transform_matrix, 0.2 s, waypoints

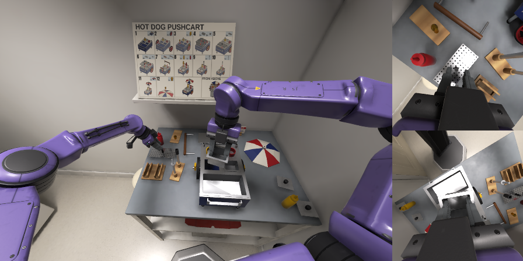R 387 -151 284, -17 11 -98, 54 84 0, 39. L 648 89 85, 10 -39 -92, -97 -23 0, 29. Base. Head -12 43. Camera 130 -16 656, 72 -15 -68, -21 -98 0
right matrix: -0.821 0.544 -0.171 0.387 0.534 0.839 0.105 -0.151 0.201 -0.005 -0.980 0.284; gripper: 0.039
left matrix: 0.213 -0.972 0.096 0.648 -0.890 -0.234 -0.391 0.089 0.403 -0.002 -0.915 0.085; gripper: 0.029
base: 0.000 0.000 0.000
head: -0.209 0.751

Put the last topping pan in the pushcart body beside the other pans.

right matrix: -0.910 0.366 -0.196 0.410 0.358 0.931 0.078 -0.147 0.211 0.001 -0.977 0.230; gripper: 0.048
left matrix: 0.213 -0.973 0.093 0.648 -0.890 -0.232 -0.392 0.089 0.403 0.000 -0.915 0.084
head: -0.216 0.751
